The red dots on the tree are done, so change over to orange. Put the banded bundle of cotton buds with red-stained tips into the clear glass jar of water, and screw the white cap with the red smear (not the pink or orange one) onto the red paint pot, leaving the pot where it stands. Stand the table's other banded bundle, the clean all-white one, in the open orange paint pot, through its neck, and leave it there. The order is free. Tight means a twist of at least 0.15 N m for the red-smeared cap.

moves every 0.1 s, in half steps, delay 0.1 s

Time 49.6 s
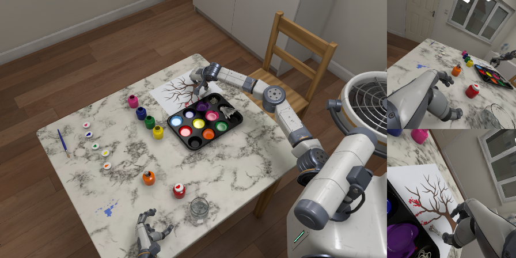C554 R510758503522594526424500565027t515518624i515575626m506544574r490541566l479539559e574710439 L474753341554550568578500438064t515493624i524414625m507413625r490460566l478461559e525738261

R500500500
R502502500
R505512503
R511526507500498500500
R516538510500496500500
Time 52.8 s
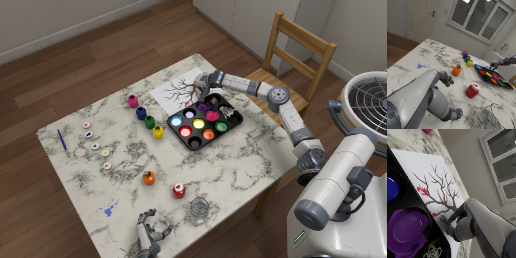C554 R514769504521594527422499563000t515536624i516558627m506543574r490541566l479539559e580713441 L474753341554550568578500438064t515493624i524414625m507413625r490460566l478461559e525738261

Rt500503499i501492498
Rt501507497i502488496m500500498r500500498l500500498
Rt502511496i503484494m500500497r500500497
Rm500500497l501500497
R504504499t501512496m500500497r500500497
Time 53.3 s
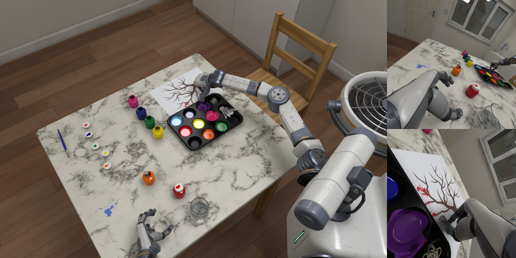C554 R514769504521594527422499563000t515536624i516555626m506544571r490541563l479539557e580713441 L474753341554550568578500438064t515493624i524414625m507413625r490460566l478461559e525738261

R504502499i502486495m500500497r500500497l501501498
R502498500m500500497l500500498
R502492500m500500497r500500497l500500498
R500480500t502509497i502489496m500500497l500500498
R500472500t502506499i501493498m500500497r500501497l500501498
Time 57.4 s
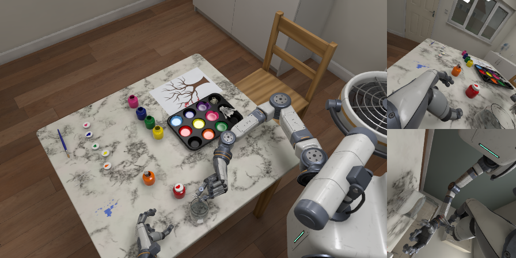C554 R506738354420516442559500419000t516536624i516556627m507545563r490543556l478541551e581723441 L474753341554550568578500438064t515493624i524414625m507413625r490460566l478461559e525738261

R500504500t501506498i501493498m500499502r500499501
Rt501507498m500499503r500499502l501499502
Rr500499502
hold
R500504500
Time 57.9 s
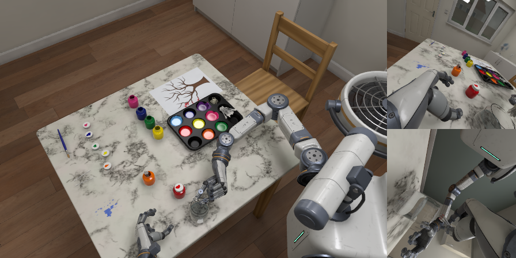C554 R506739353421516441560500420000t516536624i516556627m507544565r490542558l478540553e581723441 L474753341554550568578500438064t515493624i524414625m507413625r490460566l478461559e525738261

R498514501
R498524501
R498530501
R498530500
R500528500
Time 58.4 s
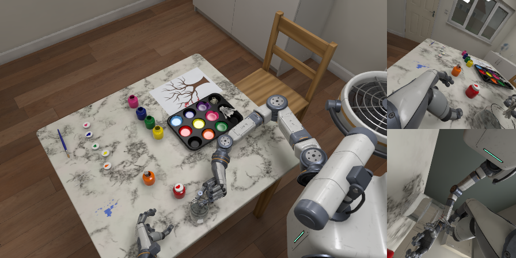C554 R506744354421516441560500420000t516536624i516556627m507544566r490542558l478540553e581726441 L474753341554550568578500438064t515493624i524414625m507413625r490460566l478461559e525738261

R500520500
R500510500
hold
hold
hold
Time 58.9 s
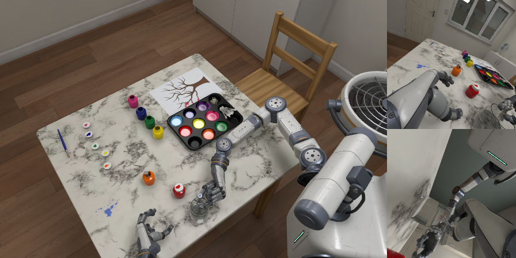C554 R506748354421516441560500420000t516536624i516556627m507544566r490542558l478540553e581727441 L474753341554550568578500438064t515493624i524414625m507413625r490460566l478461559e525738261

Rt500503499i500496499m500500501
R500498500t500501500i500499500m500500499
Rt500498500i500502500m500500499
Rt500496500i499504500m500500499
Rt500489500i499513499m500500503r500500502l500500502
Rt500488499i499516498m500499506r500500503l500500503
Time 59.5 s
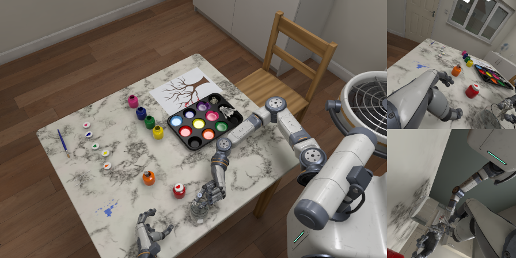C554 R506748354421516441560500420003t515532624i516557627m507544565r490542559l478540553e581727441 L474753341554550568578500438064t515493624i524414625m507413625r490460566l478461559e525738261

Rt500494500i499513499m500500503r500500504l500500503
Rt500501500i500502499m500500502l500500503
Rm500500502r500500502
Rr500500502
Ri500498500m500500502l501500501
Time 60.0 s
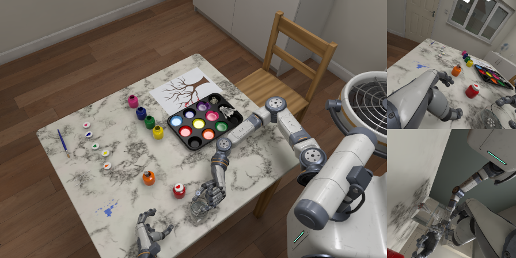C554 R506748354421516441560500420015t515526624i515568626m507543571r490542563l478540557e581727441 L474753341554550568578500438064t515493624i524414625m507413625r490460566l478461559e525738261

R500498500m500500502r500500502
R500494500m500500502r500499501
R500486500m499500502r500499501l500499501
R505472503r500499501
R512456511m500500501
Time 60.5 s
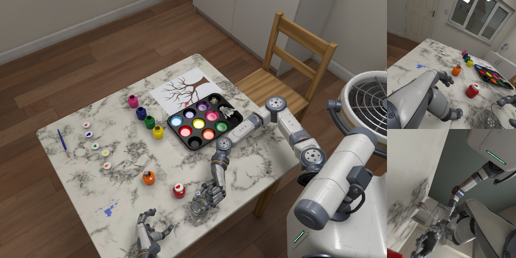C554 R506745354421516441560500420014t515527624i515567626m506543573r490541565l478540559e581726441 L474753341554550568578500438064t515493624i524414625m507413625r490460566l478461559e525738261

R522440520l501500501
R534426529
R536428531
R531442526
R519464517
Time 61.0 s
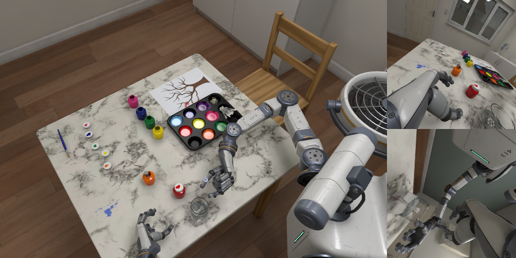C554 R514728360421516441559500420014t515527624i515567626m507543574r490540566l479539560e592719444 L474753341554550568578500438064t515493624i524414625m507413625r490460566l478461559e525738261

R509484506
hold
hold
hold
hold
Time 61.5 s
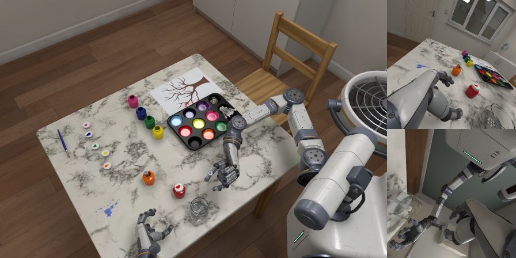C554 R515725362421516441560500420014t515527624i515567626m507543574r490540566l479539560e594719444 L474753341554550568578500438064t515493624i524414625m507413625r490460566l478461559e525738261

hold
hold
hold
hold
hold
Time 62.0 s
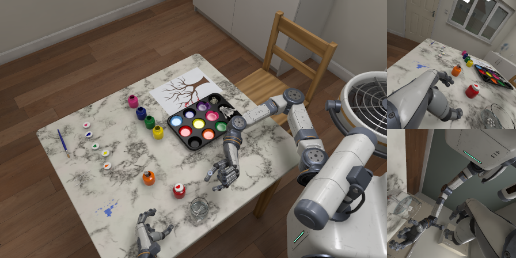C554 R515725362421516441560500420014t515527624i515567626m507543574r490540566l479539560e594719444 L474753341554550568578500438064t515493624i524414625m507413625r490460566l478461559e525738261

done
